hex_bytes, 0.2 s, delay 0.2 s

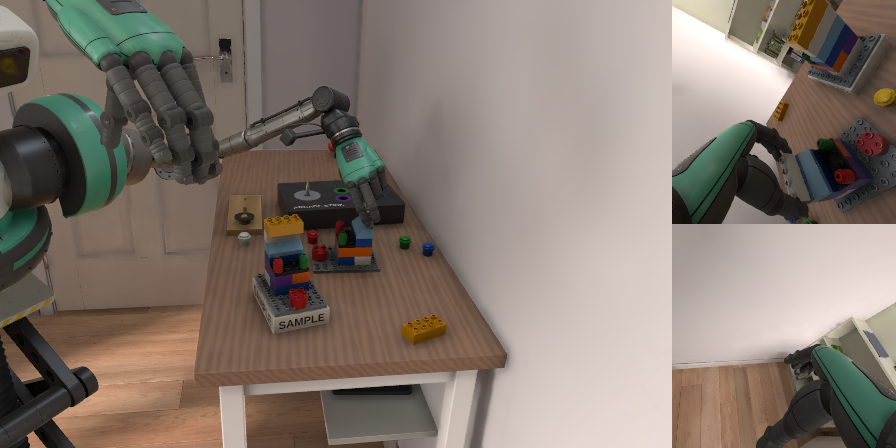R -148 152 462, 0 100 0, 85 0 -53, 96, tips 15 -12 123, 21 106 124, 4 106 125, -13 107 122, -28 104 102. L 76 429 965, 38 92 4, -14 2 99, 59, tips 15 1 125, 24 -72 126, 6 -73 124, -10 -43 56, -22 -42 51. Base. Camera 537, 2 43 90, 100 -4 0

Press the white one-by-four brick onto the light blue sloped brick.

80080080080080080000080080080080080080080080080080080080080080080081C7FE84780080080089E800800800800800800800800800800800800800800800800800800
